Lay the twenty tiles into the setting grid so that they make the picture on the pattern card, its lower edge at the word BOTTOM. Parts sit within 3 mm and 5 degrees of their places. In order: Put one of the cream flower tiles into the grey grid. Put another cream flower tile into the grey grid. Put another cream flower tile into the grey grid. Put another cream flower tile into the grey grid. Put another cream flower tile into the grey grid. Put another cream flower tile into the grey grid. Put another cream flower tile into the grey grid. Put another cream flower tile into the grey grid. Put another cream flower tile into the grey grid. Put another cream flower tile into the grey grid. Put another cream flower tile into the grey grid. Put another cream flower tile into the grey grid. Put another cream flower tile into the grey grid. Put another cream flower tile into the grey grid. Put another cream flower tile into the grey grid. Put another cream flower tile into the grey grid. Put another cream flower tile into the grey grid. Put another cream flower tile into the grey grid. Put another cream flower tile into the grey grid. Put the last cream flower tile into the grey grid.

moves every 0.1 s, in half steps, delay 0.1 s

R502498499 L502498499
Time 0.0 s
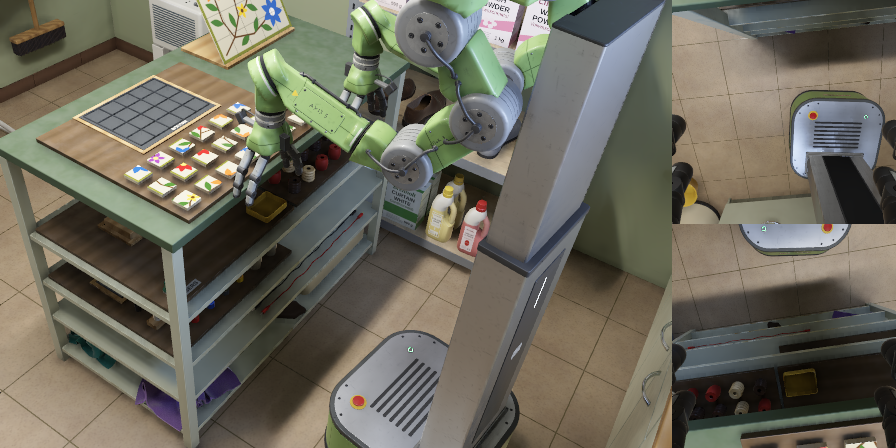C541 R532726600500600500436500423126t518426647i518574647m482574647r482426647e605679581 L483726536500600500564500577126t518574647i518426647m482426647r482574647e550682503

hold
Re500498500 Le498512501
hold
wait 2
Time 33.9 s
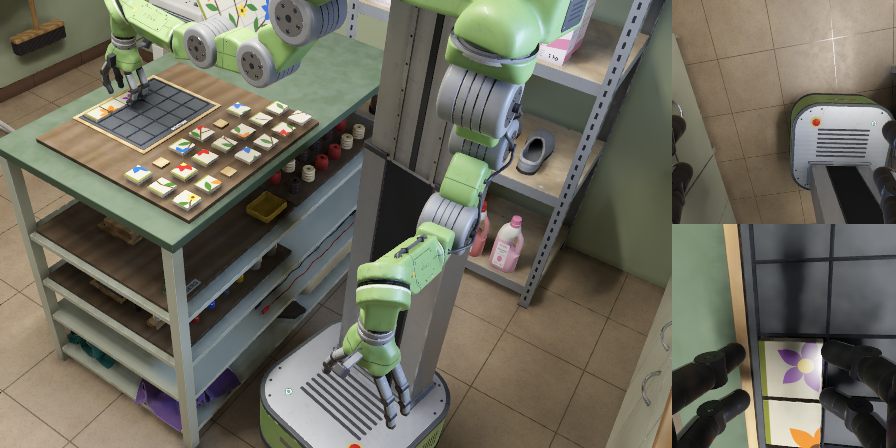C541 R378749651488599508583514447050t518467646i518533646m482533646r482467646e446681598 L533748423500600500428500569126t518574647i518426647m482426647r482574647e570707487

R505496497499500498500
R515480491492500486500t500499500
R526464485485502479500
R531470477488508484500
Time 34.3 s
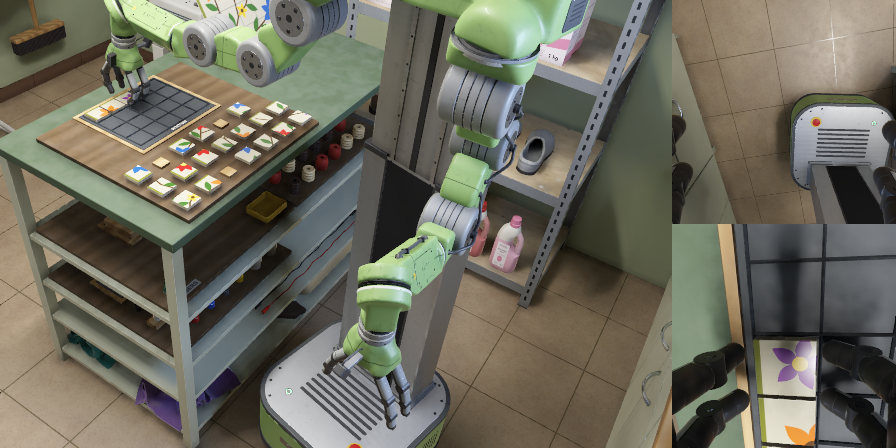C541 R380748650492600506584510446051t518467646i518534646m482534646r482467646e445679599 L533748423500600500428500569126t518574647i518426647m482426647r482574647e570707487

R535486469495518491500
R552496450498536497500
R569498433500552500500
R582500418500562500500
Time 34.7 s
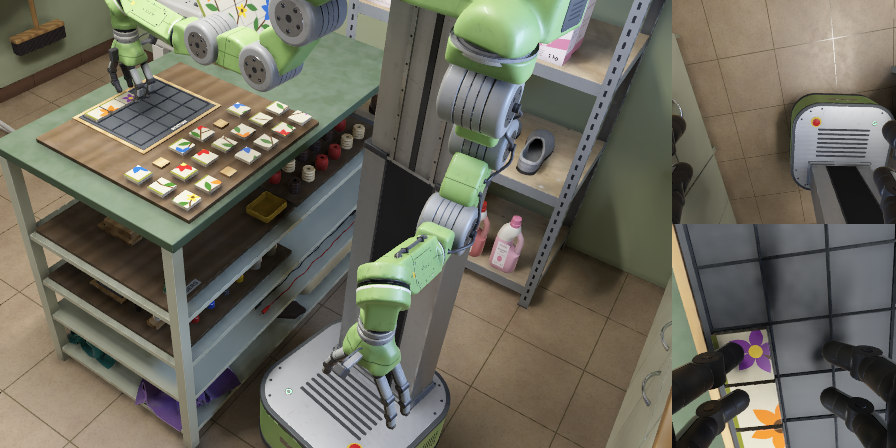C541 R387744643499600501575501434051t518466646i518534646m482534646r482467646e449680595 L533748423500600500428500569126t518574647i518426647m482426647r482574647e570707487

R586498413497564499500
R586500413496566498500
R587502415496566498500
R587502415498566497500
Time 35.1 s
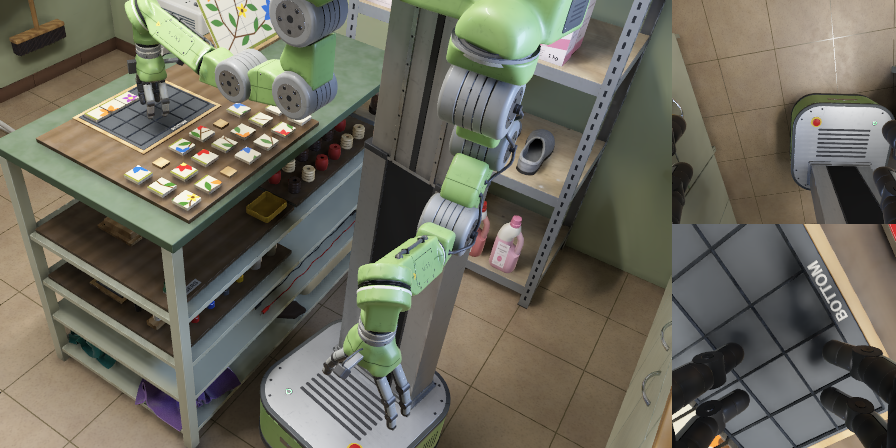C541 R405744625498600502538502407051t518466646i518534646m482534646r482467646e467692579 L533748423500600500428500569126t518574647i518426647m482426647r482574647e570707487

R586502413498566497500
R586500413496566498500
R587500415496566498500
R583500417498562497500
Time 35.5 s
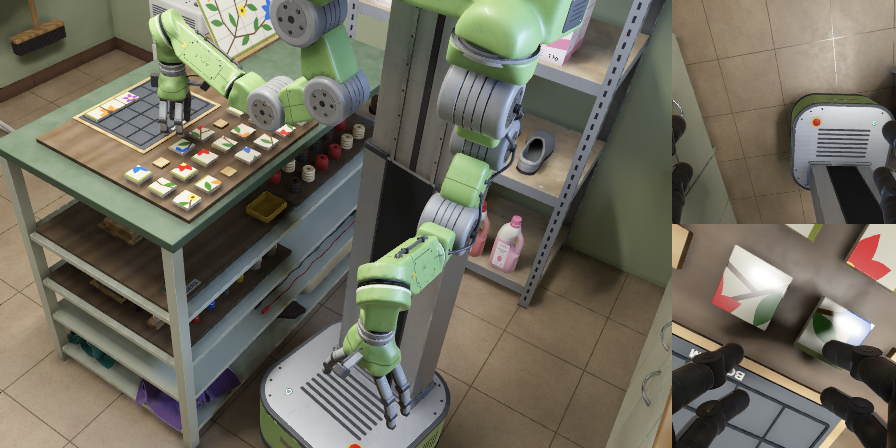C541 R423744607499600502490502401051t518466646i518534646m482534646r482467646e486698565 L533748423500600500428500569126t518574647i518426647m482426647r482574647e570707487

R576502424498558497500
R558508444496544498500e563500465
R539512465497528499500
R519510481499514498500
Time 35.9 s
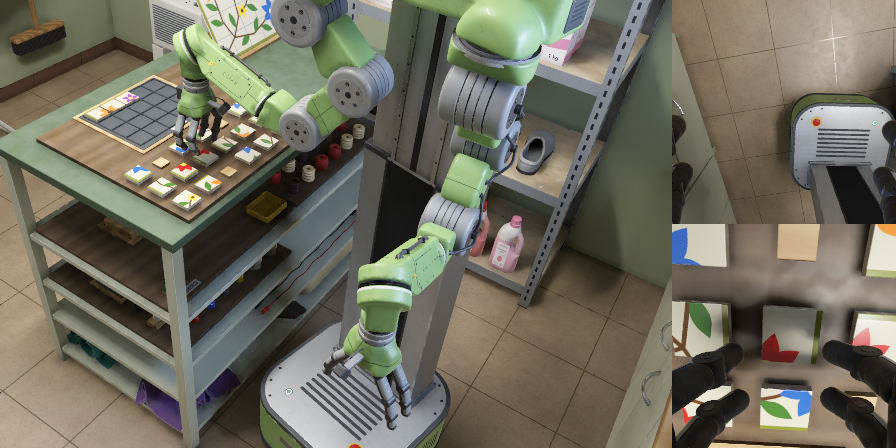C541 R438744592500600501451501413051t518466646i518534646m482534646r482467646e503701554 L534748423500600500428500569126t518574647i518426647m482426647r482574647e570707487

hold
hold
hold
hold
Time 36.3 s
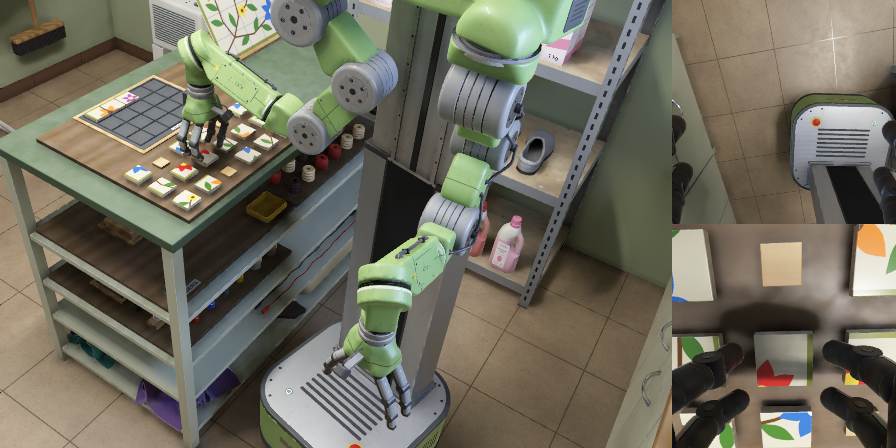C541 R440745589500600501446501416051t518466646i518534646m482534646r482467646e506701553 L534748423500600500428500569126t518574647i518426647m482426647r482574647e570707487

hold
R503518501498500501500
R503536501
R502530499497500499500
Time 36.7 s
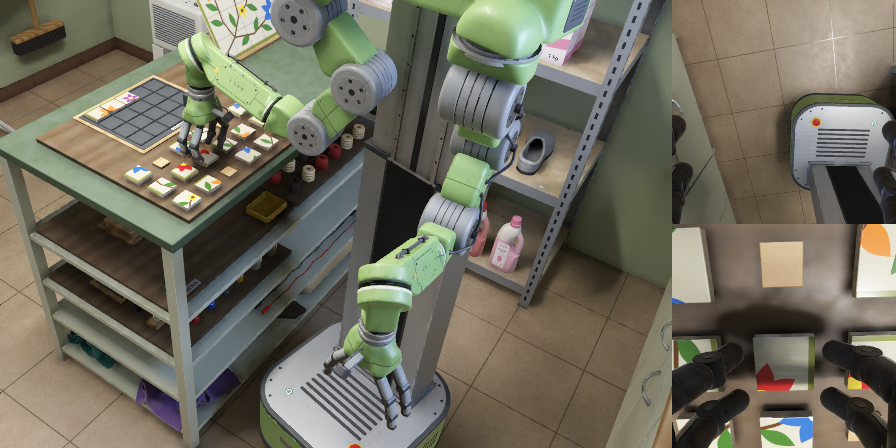C541 R441748589500600500446500416051t518466646i518534646m482534646r482467646e506702553 L534748423500600500428500569126t518574647i518426647m482426647r482574647e570707488

R500514500t500502500i500498500m500498500r500502500
R502506499t500504500i500495500m500495500r500504500
R503504501t500504500r500504500
Rt500504500i500496500m500495500r500505500
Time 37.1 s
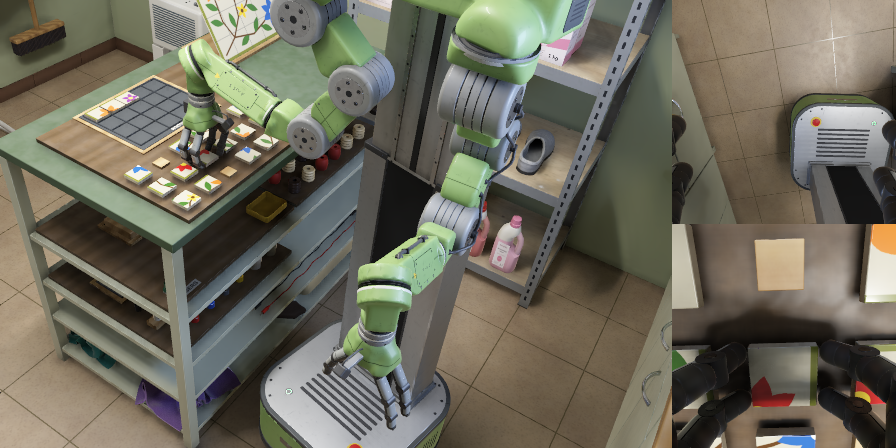C541 R441751589501600499446500416046t518469646i518531646m482531646r482469646e506704552 L533748423500600500428500569126t518574647i518426647m482426647r482574647e570707488

Rt500501500i500501500m500501500r500499500
Rt500505499i500491498m500491498r500508498
Rt500511497i500482495m500482495r500517495
Rt500516496i500475493m500475493r500524493
Ri500477493m500477493
R500490500
R500474500
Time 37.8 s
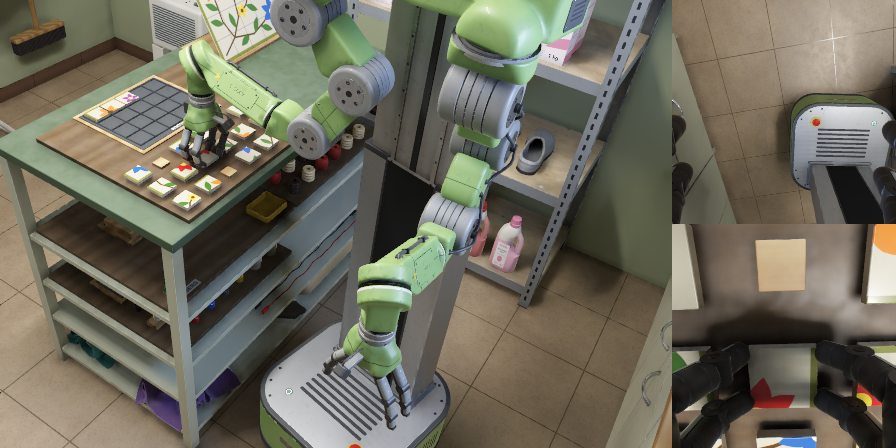C541 R441752589501600499446500416041t518471646i518528646m482528646r482471646e506704552 L533748423500600500428500569126t518574647i518426647m482426647r482574647e570707487

R495464508501504502500
R486464523500514500500
R468474545500528500500
R451488569500544500500
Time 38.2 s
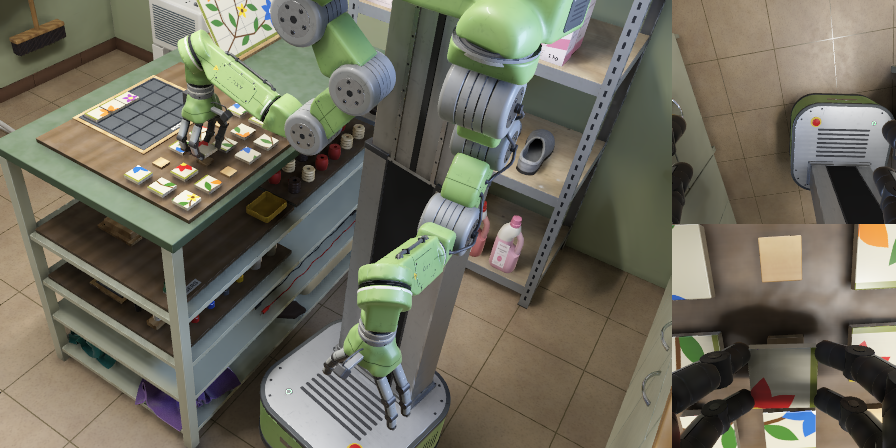C541 R439745591500600500442500418041t518471646i518528646m482528646r482471646e504701554 L534748423500600500428500569126t518574647i518426647m482426647r482574647e570707487

R436498588500556500500
R430500598500562500500
R428498602501564502500
R428498602501566502500
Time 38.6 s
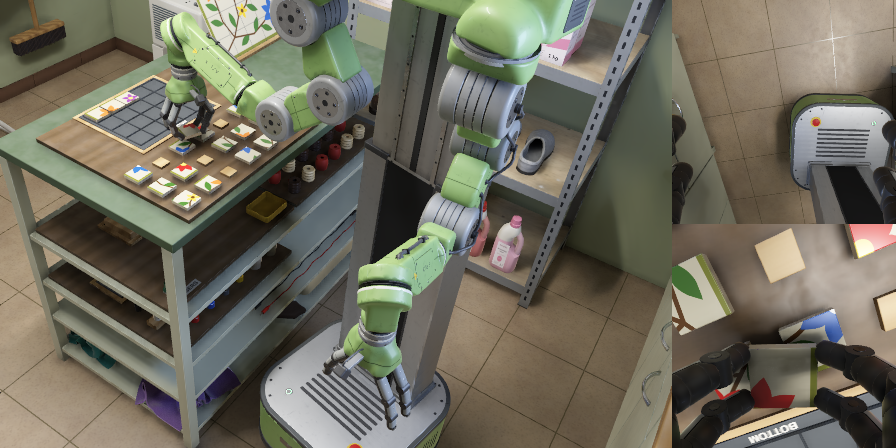C541 R426744608501600499416500446041t518471646i518528646m482528646r482471646e486702566 L533748423500600500428500569126t518574647i518426647m482426647r482574647e570707487

R430498601503566501500
R430496601504566502500
R429496599502566503500
R429496599502566503500
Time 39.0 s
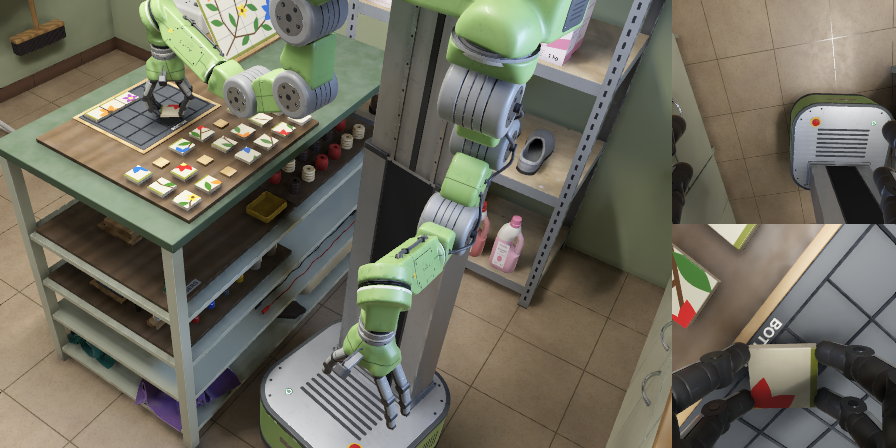C541 R411744630501600499400501492041t518471646i518528646m482528646r482471646e467700583 L533748423500600500428500569126t518574647i518426647m482426647r482574647e570707487

R430496598504562502500e432444573
R433498594504560502500
R444502578504552502500
R462510553503536505500
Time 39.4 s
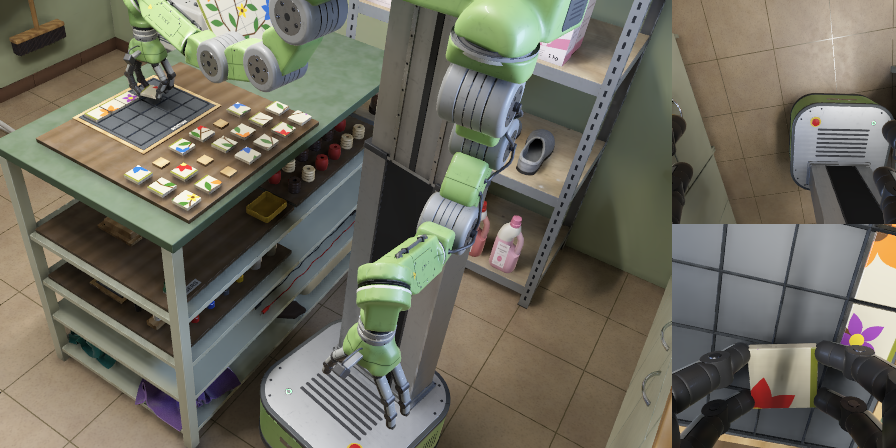C541 R395745651502600499408502538041t518471646i518528646m482528646r482471646e451687600 L533748423500600500428500569126t518574647i518426647m482426647r482574647e570707487

R480512528503520505500
R493506511
hold
hold
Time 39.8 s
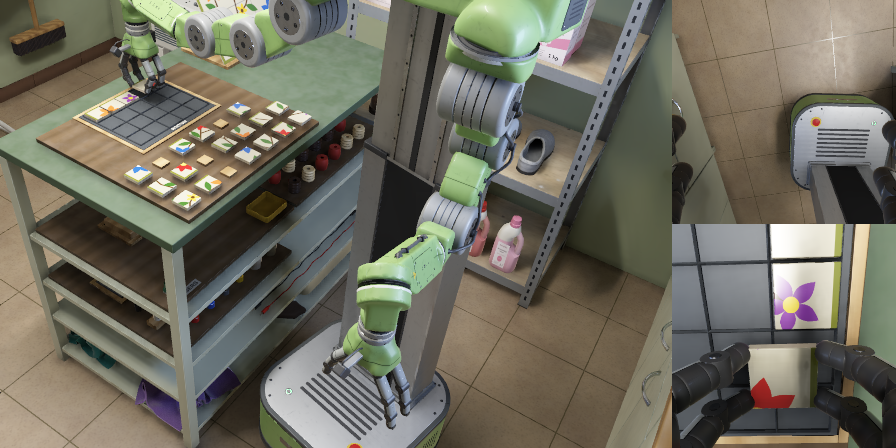C541 R390747659500600499416501554041t518471646i518528646m482528646r482471646e446679606 L533748423500600500428500569126t518574647i518426647m482426647r482574647e570707487

hold
R501514497
R501528497501500502500
R501522497
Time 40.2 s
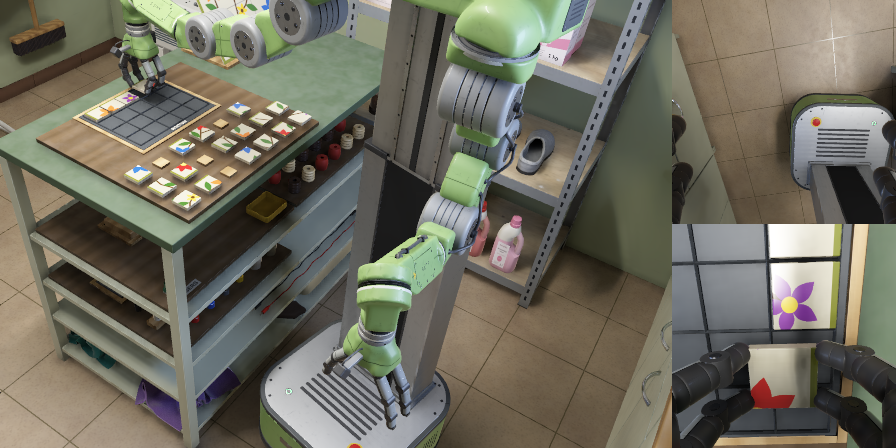C541 R390748659500600500416500554041t518471646i518528646m482528646r482471646e446680606 L533748423500600500428500569126t518574647i518426647m482426647r482574647e570707487

R502506499t500512497i500483496m500483496r500517496
R503498498502500503500t500504499i500494499m500494499r500506499
R503494498503500505500t500499500i500501500m500501500r500499500
R503492498508500509500t500499500i500501500m500501500r500499500
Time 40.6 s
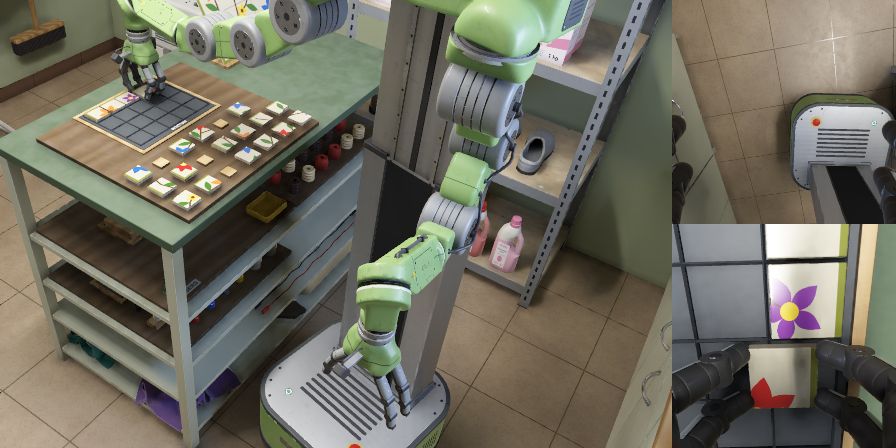C541 R389751659499600501416498554042t518471646i518529646m482529646r482471646e446682605 L533748423500600500428500569126t518574647i518426647m482426647r482574647e570707487

R503490501511500514500t500498500i500501500m500501500r500499500
R498494504508500514500t500498500i500502500m500502500r500498500
R489494509506500510500t500498500
R485498509i500502500m500502500
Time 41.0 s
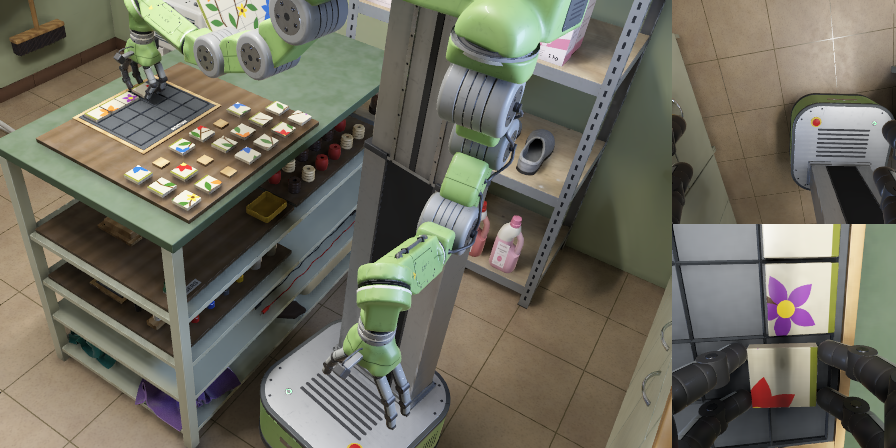C541 R389749659490599507416488554047t518468646i518531646m482531646r482468646e451689602 L533748423500600500428500569126t518574647i518426647m482426647r482574647e570707487

R485500509m500502500r500499500
R491498505i500501500
Ri500501500
hold
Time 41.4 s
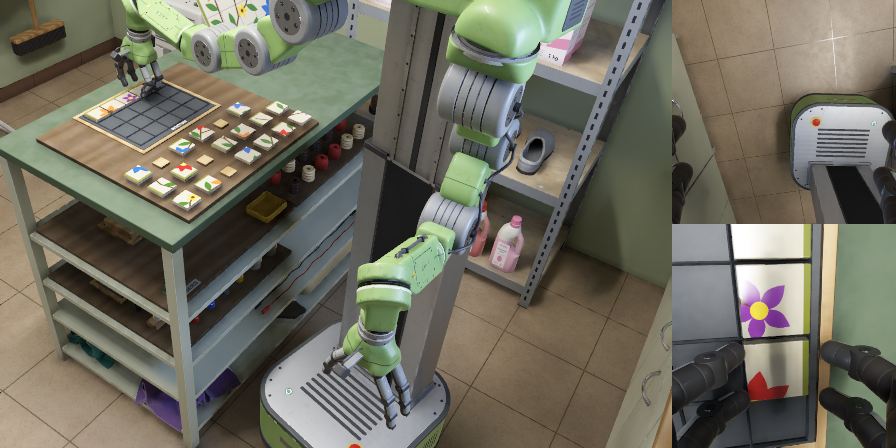C541 R385749661488599508417486553050t518467646i518532646m482533646r482467646e449687603 L533748423500600500428500569126t518574647i518426647m482426647r482574647e570707487

hold
hold
R514478492491500489500i500501500r500499500
R527462484484500477500t500499500
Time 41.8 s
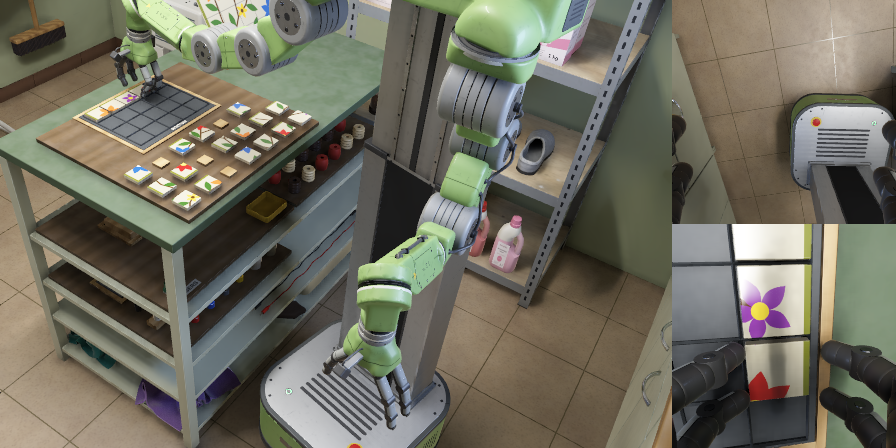C541 R386749661488599508417486553050t518467646i518533646m482533646r482467646e449687603 L533748423500600500428500569126t518574647i518426647m482426647r482574647e570707487

R532468476489500481500
R539488467
R557498447m500501500
R578498425
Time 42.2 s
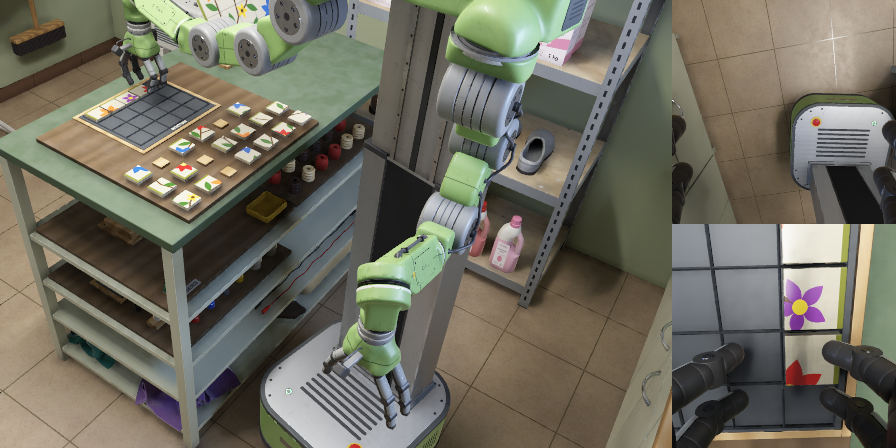C541 R392744656499600501416499554052t518466646i518534646m482533646r482466646e449685603 L533748424500600500428500569126t518574647i518426647m482426647r482574647e570707487

R591498410
R596500407
R598502406
R596502407
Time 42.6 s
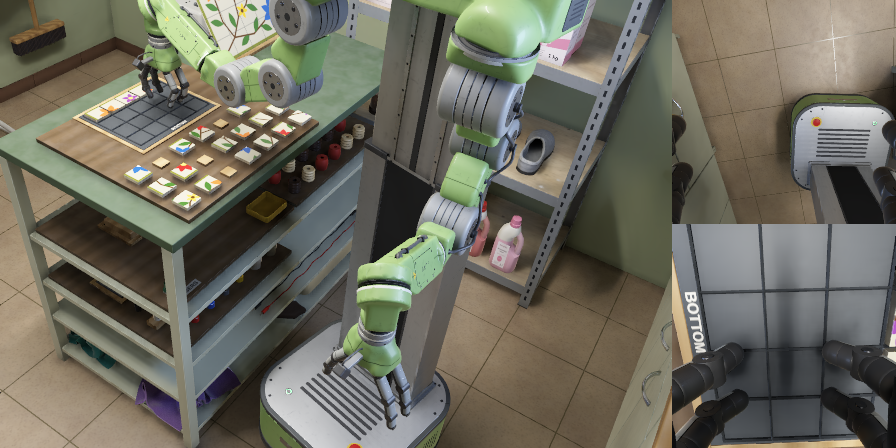C541 R410744639498600502416498554052t518466646i518534646m482534646r482466646e466701587 L533748423500600500428500569126t518574647i518426647m482426647r482574647e570707487

R592500412
R586500418e580500427 Le500502500
R565506438e561494442 Le500504500
R542510458
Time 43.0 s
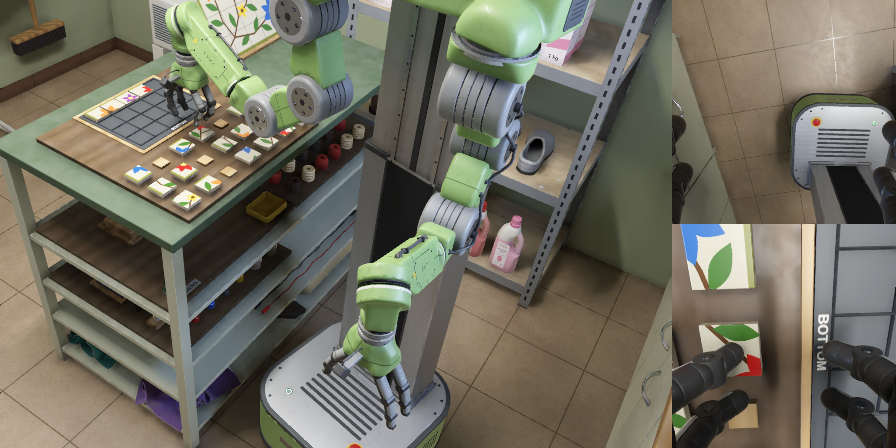C541 R429744620498600502416498554052t518466646i518534646m482534646r482466646e484706570 L533748423500600500428500569126t518574647i518426647m482426647r482574647e570707487

R520510479
R506504494
hold
hold
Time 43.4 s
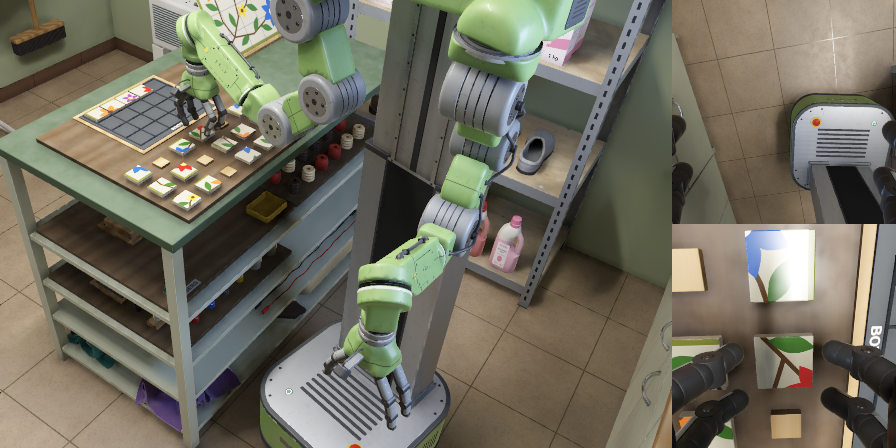C541 R435745614499600501416499554052t518466646i518534646m482534646r482466646e490706565 L534748423500600500428500569126t518574647i518426647m482426647r482574647e570707487

R503518501497502499500
R504534502
R502528503
R500514500t500502500i500498500m500498500r500502500
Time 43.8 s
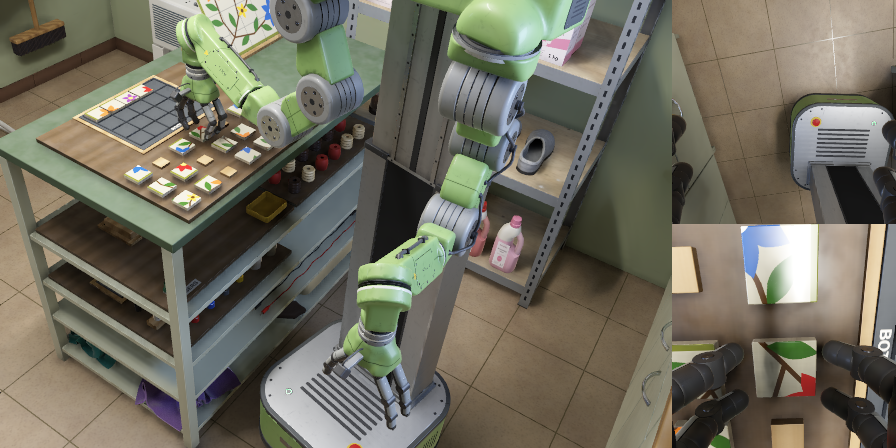C541 R435749614500600499416500555052t518466646i518534646m482534646r482466646e489708565 L533748423500600500428500569126t518574647i518426647m482426647r482574647e570707487

R502506499t500505500i500496500m500495500r500504500
R502502499i500496500r500505500
Rt500505500i500496500m500495500r500504500
Rt500499500i500501500m500501500r500504500
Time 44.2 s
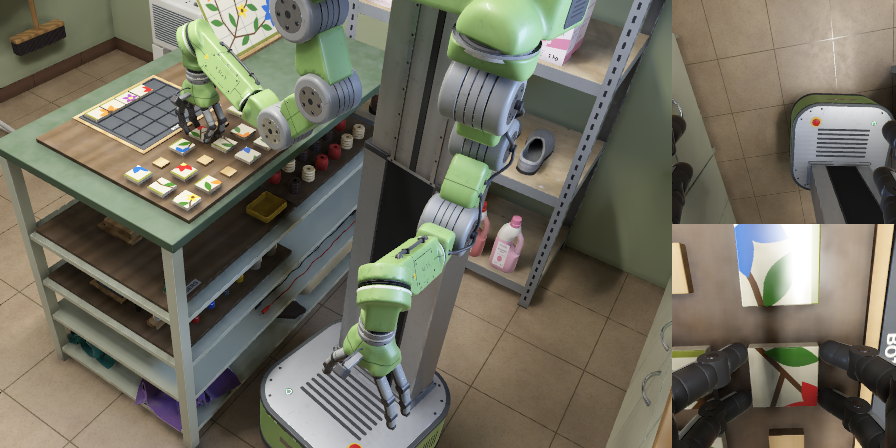C541 R435752614500600500416500555045t518469646i518531646m482531646r482469646e490709565 L533748423500600500428500569126t518574647i518426647m482426647r482574647e570707487

R501500502t500503499i500495499m500494499r500505499
Rt500510498i500485497m500485497r500514497
R501498502t500516495i500477493m500477493r500522493
R502482499t500516496i500477494m500477493r500524493
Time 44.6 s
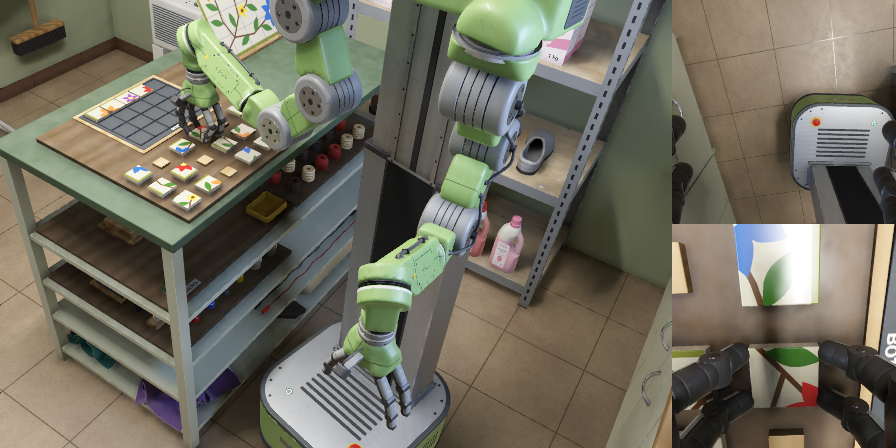C541 R435752615500600500416500555043t518471646i518530646m482530646r482471646e490709565 L533748423500600500428500569126t518574647i518426647m482426647r482574647e570707487

R499466503r500523493
R489462513
R474470530i500478493
R450482556e443474553
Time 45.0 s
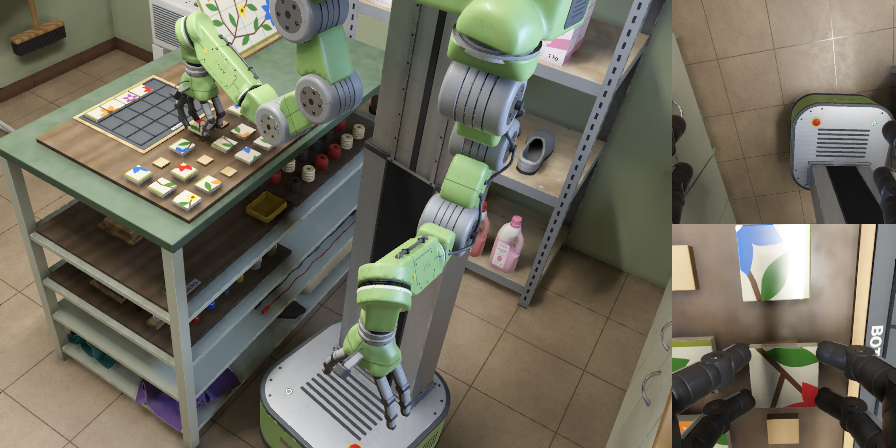C541 R434746616500600500416500554041t518472646i518529646m482529646r482472646e488706566 L533748423500600500428500569126t518574647i518426647m482426647r482574647e570707487

R426494579e427470569
R414498594500500500500
R411498600
R414496598
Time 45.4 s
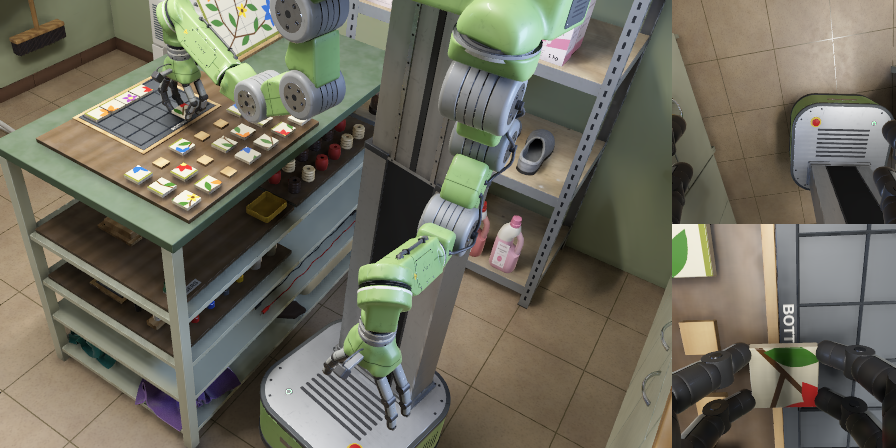C541 R419745631501600499416502554041t518472646i518529646m482529646r482472646e473700581 L533748423500600500428500569126t518574647i518426647m482426647r482574647e570707487

R422498587
R440504564
R464510541
R484508519
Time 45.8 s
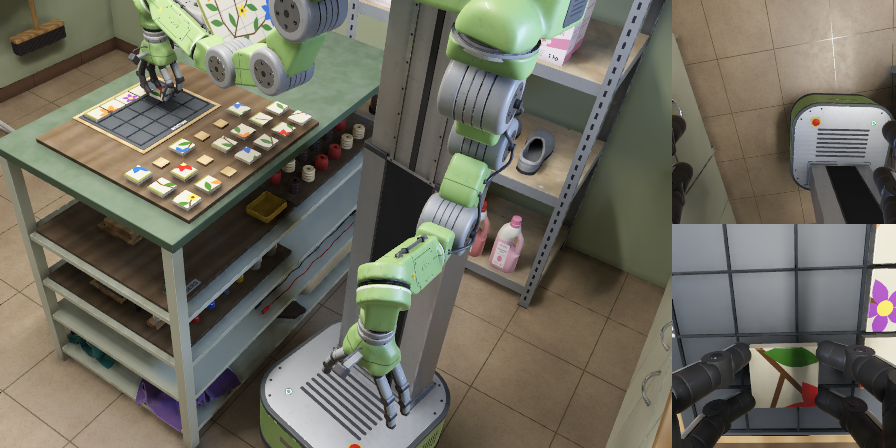C541 R403745649502600498416503554041t518472646i518529646m482529646r482472646e457691597 L533748424500600500428500569126t518574647i518426647m482426647r482574647e570707487

hold
hold
hold
R502516499502500503500e500522500
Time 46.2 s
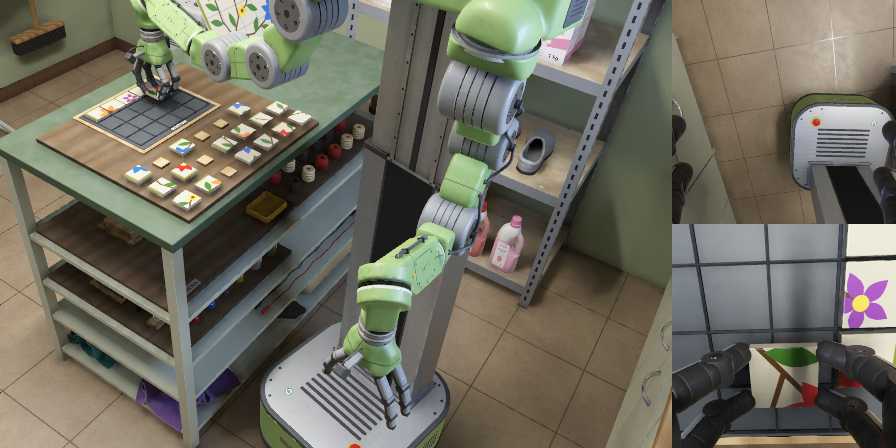C541 R400746652501600499416501554041t518472646i518529646m482529646r482472646e455690599 L533748423500600500428500569126t518574647i518426647m482426647r482574647e570707487

R500530500
R502524499501498502500
Rt500512497i500483496m500483496r500517496
R503498498501500502500t500504499i500494499m500494499r500506499
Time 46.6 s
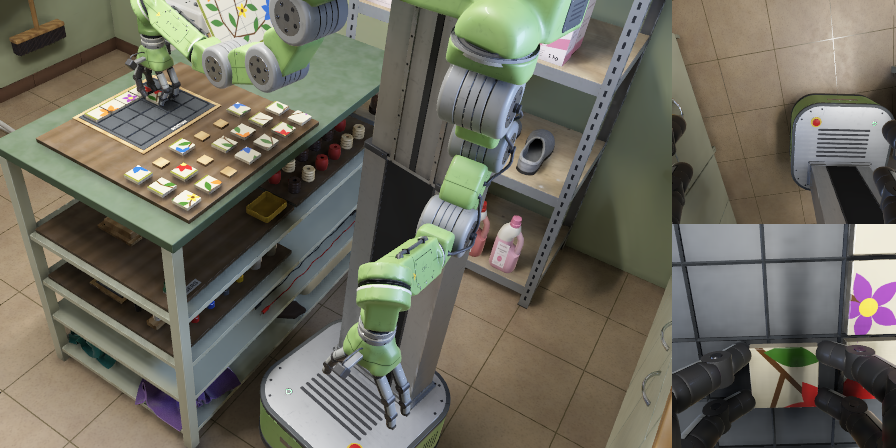C541 R400751652499600500416499554041t518472646i518529646m482529646r482472646e456693598 L533748423500600500428500569126t518574647i518426647m482426647r482574647e570708487

R503494498503500505500t500499500i500501500m500501500r500499500
R503492498507500512500t500499500i500501500m500501500r500499500
R502492499511500514500t500498500i500501500m500501500r500499500
R496494505510500513500t500498500i500502500m500502500r500498500
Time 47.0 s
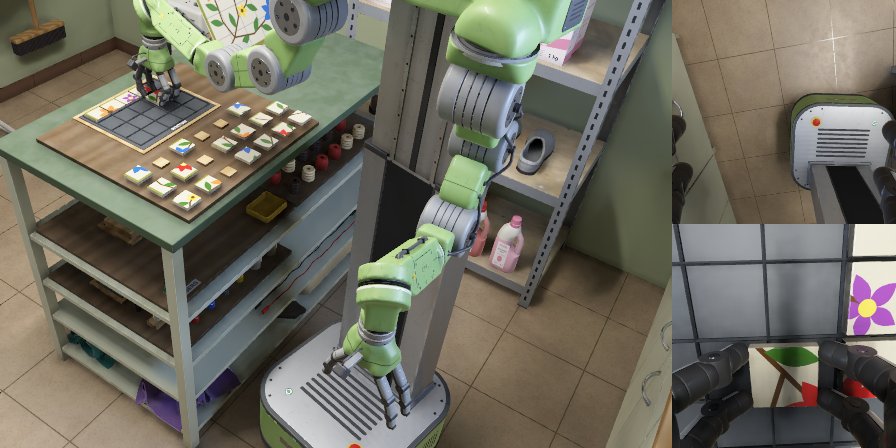C541 R400750652495600503416494554045t518470646i518531646m482531646r482470646e458696596 L533748423500600500428500569126t518574647i518426647m482426647r482574647e569708487

R489494509506500510500t500497500i500503500m500503500r500497500
R484496512t500498500i500502500m500502500
R485500509
R491500505i500501500
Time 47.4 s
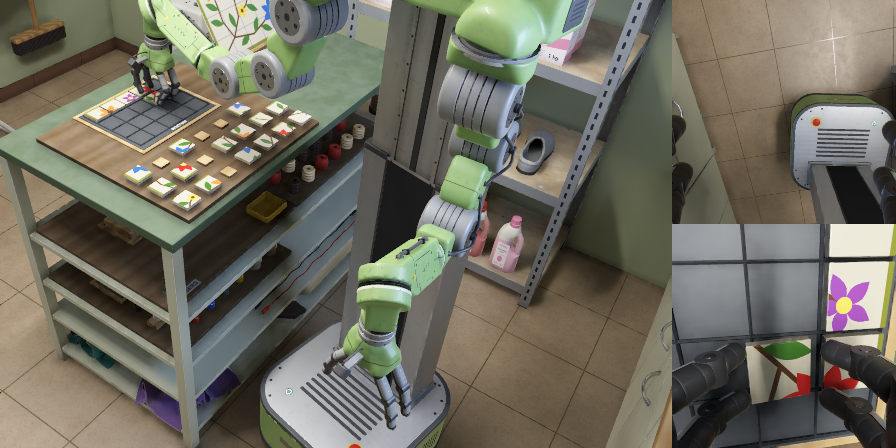C541 R397749654488599508417486553050t518467646i518533646m482533646r482467646e459698595 L533748423500600500428500569126t518574647i518426647m482426647r482574647e569708487

hold
hold
hold
hold
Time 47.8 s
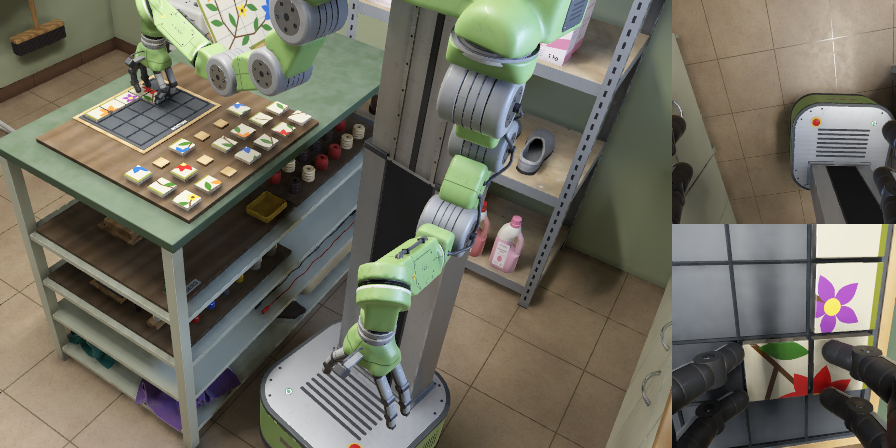C541 R396749654488599508417486553051t518466646i518534646m482533646r482466646e458697596 L533748423500600500428500569126t518574647i518426647m482426647r482574647e569708487

R515480493492500486500m500501500
R527462484484500477500
R531466477490492483500
R538488470496482493500
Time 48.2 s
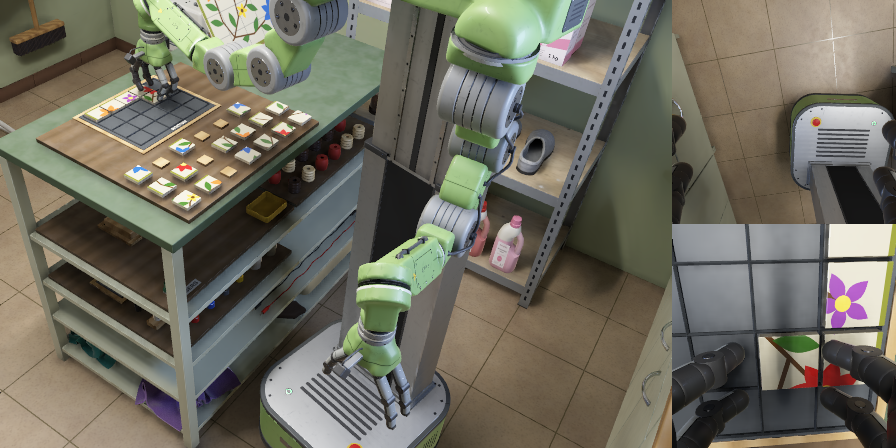C541 R399746653496600502416495554051t518466646i518534646m482534646r482466646e456693598 L533748423500600500428500569126t518574647i518426647m482426647r482574647e569708487

R557496452498464497500
R576498433499448498500
R591498422499440498500
R598500418499436498500
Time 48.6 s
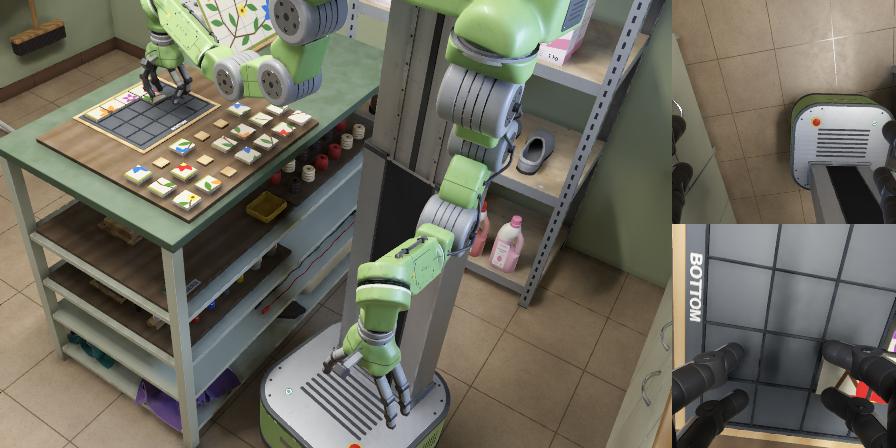C541 R410744643499600501405499531051t518466646i518534646m482534646r482466646e465698590 L533748423500600500428500569126t518574647i518426647m482426647r482574647e569708487

R598500418499434498500
R598500418498434497500
R597500416498434497500
R597500416498434497500
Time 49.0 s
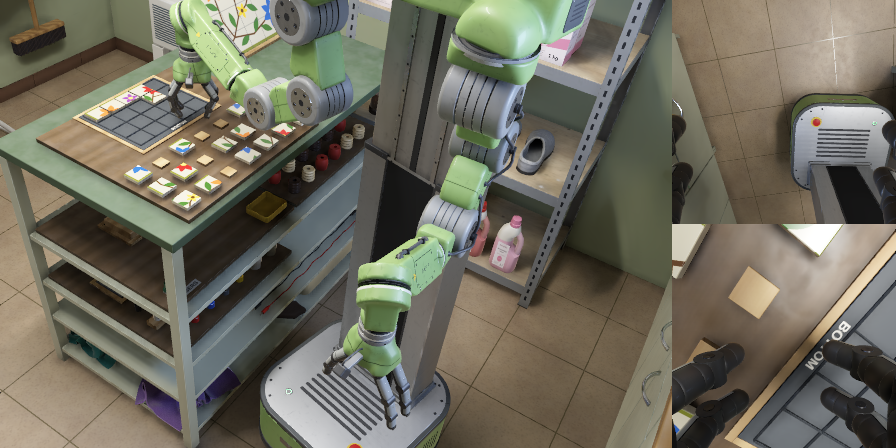C541 R431744625498600501401498484051t518466646i518534646m482534646r482466646e483703572 L533748423500600500428500569126t518574647i518426647m482426647r482574647e569708487

R597500416498434497500
R598502418498434497500
R593502421498436497500e581470409 Le500502500
R585502428499442498500e572478417
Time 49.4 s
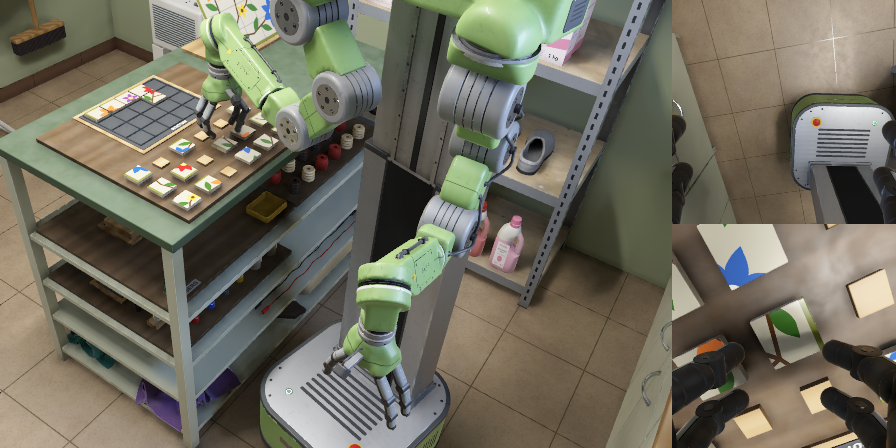C541 R451744607499600500420499439051t518466646i518534646m482534646r482466646e502701553 L534748423500600500428500569126t518574647i518426647m482426647r482574647e569708487

R563506446499456498500e551494437
R542510465499472498500e530508461 Le499502498
R520508483498486497500
hold
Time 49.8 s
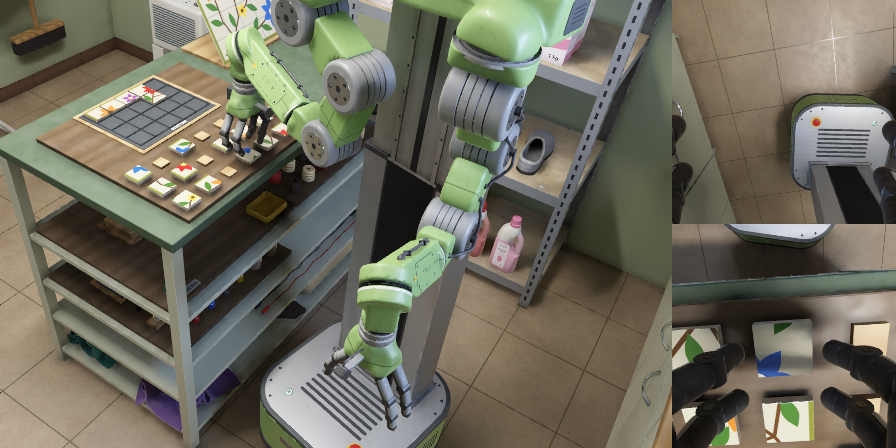C541 R465745595499600500444500417051t518466646i518534646m482534646r482466646e514700538 L534748423500600500428500569126t518574647i518426647m482426647r482574647e569709487

hold
hold
hold
hold
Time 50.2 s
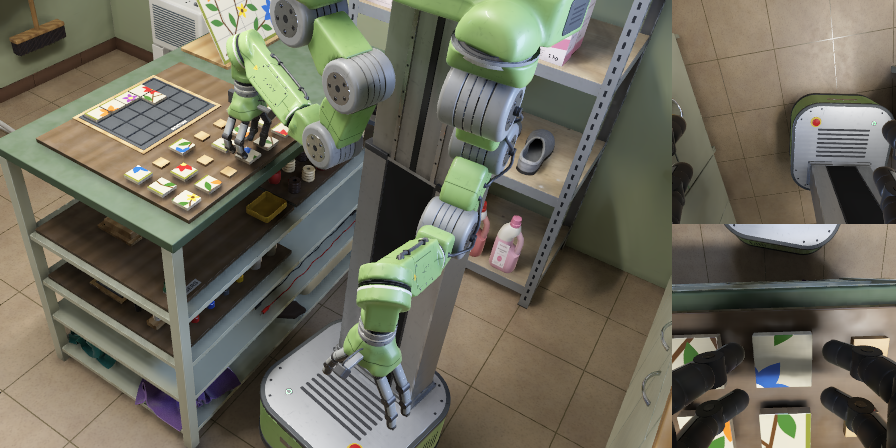C541 R466746595500600500446500416051t518466646i518534646m482534646r482466646e515700538 L534748423500600500428500569126t518574647i518426647m482426647r482574647e569709487

R503518501501498502500
R503534501
R501530502
R500514500t500503500i500497500m500497500r500503500
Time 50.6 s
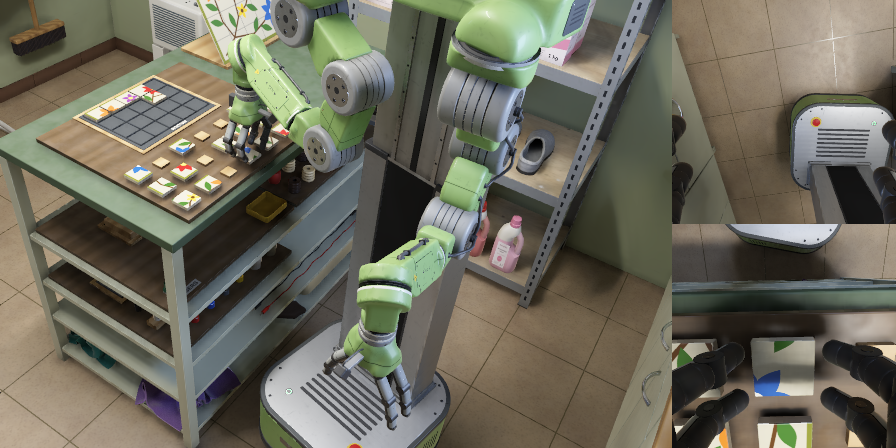C541 R466749594500600500447500415051t518466646i518534646m482534646r482466646e515702537 L534748423500600500428500569126t518574647i518426647m482426647r482574647e569709487

R500506500t500505500i500495500m500495500r500505500
Rt500505500
R503502501t500505500i500495500m500495500r500505500
Rt500502499
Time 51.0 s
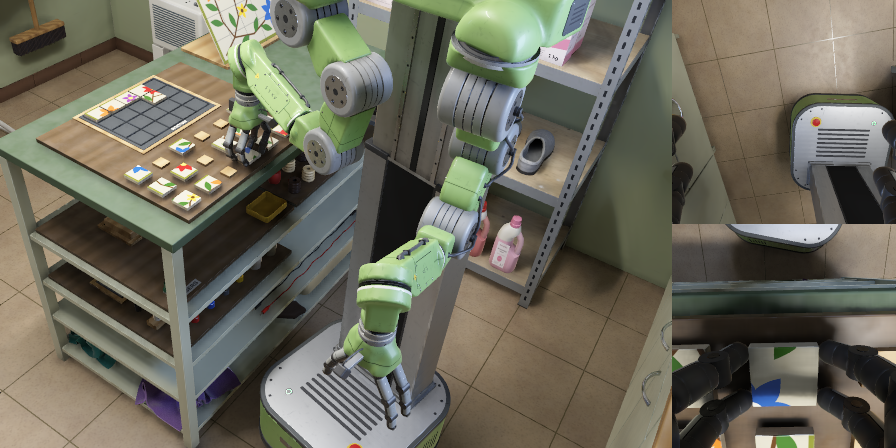C541 R466751594500600500447500415045t518470647i518531647m482531646r482469646e515703537 L534748423500600500428500569126t518574647i518426647m482426647r482574647e569709487

Rt500508498i500487497m500487497r500512497
Rt500514496i500478494m500478494r500521494
R500498500t500517495i500476492m500476492r500524492
R501482502
R498466504500502500500r500523493
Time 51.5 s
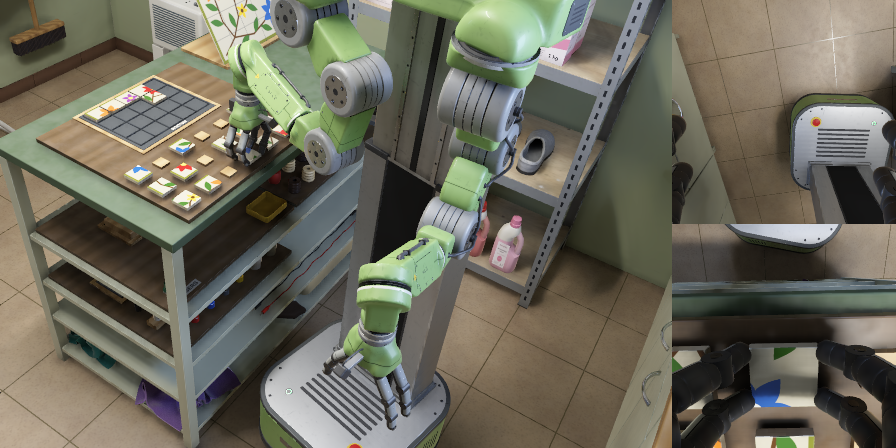C541 R466751594500600500447500415041t518471646i518529646m482529646r482471646e515702537 L534748423500600500428500569126t518574647i518426647m482426647r482574647e569709487

R487464513500512500500m500478493
R472470526500524500500
R448484550500542500500
R426494570500560500500
